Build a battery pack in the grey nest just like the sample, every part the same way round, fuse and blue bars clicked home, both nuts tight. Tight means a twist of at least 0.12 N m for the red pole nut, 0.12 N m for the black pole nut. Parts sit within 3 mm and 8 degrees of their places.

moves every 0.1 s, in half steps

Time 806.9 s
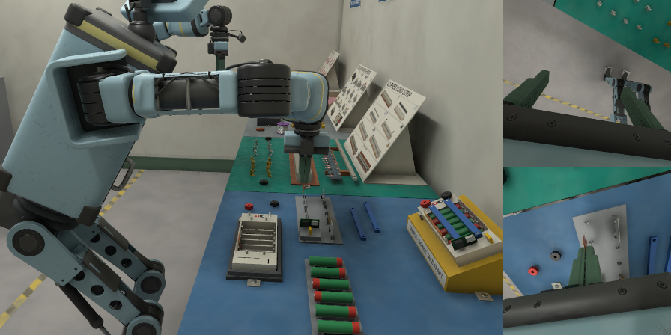C519 R534599507499600500600501492000e504531439 L472551650500600500516500401110e399513669

R438478415e462480411
R435494410499500504500
R433500409
R431502408501500504500
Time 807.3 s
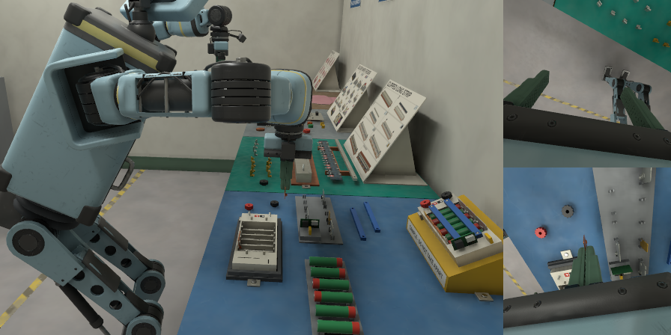C519 R519597488498600500600502492000e495529420 L472551650500600500516500401110e399513669

R433500409
R433500409499500504500
R433500409
R435504412499500504500
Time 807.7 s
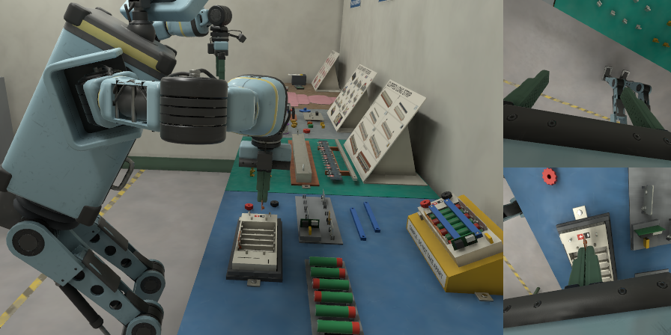C519 R505597468496600500600504492000e478532401 L472551650500600500516500401110e399513669

R438518415
R445530425
R466524454499500502500
hold
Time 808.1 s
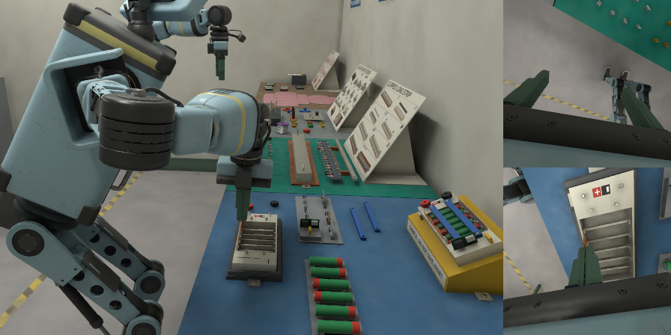C519 R495602455495600500600505492000e460537389 L471551650500600500516500401110e399513669

hold
hold
hold
hold
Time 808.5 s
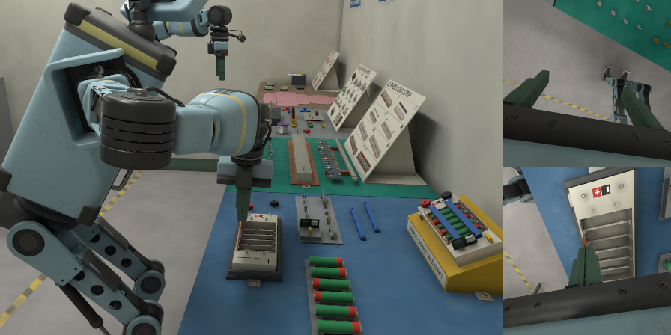C519 R495602455495600500600505492000e460537389 L471551650500600500516500401110e399513669

R500502500
R500508500
R498510499
R496506499
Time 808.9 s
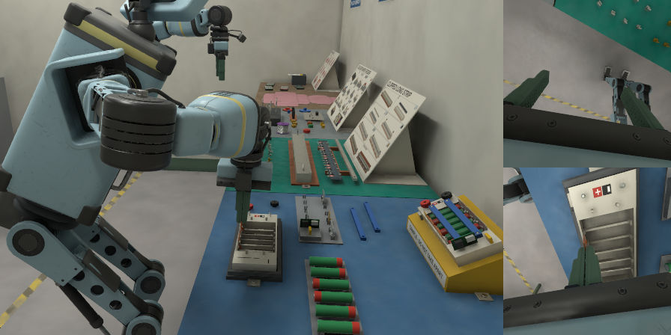C519 R495603455494600500599506492000e460537389 L472551650500600500516500401110e399513669

R496504499
R498504499
R498508501
R499510502499500498500
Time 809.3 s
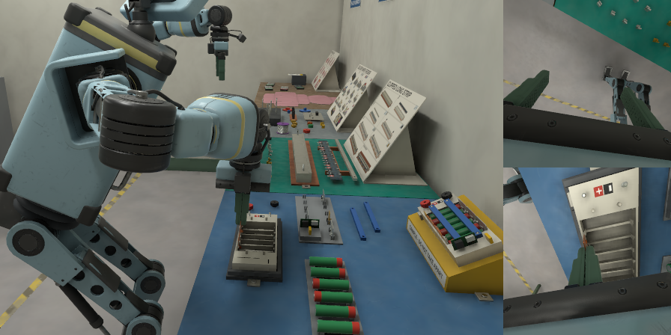C519 R495604455495600499600505492000e460538389 L472551650500600500516500401110e399513669

R500510500499500496500
R498510499500500494500
R498512499500500494500
R500512500
